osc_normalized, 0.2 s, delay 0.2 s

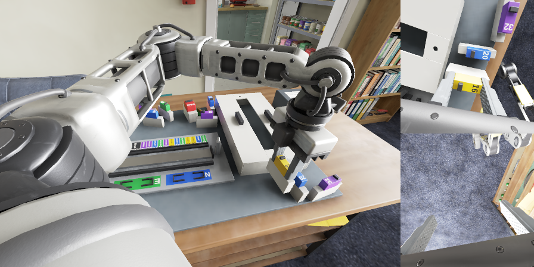R 298 -358 300, 0 0 -100, 0 100 0, 110. L 406 134 102, 0 -1 -100, -46 -89 0, 42. Base. Head 49 40. Camera 96 64 410, 51 58 -64, 75 -66 0

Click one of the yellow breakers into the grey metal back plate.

[0.000, 0.000, 0.000, 0.000, 0.000, 0.000, -1.00, -0.086, 0.224, 0.083, 0.007, 0.007, -0.025, 0.48, 0.000, 0.000, 0.000, 0.000, 0.000]
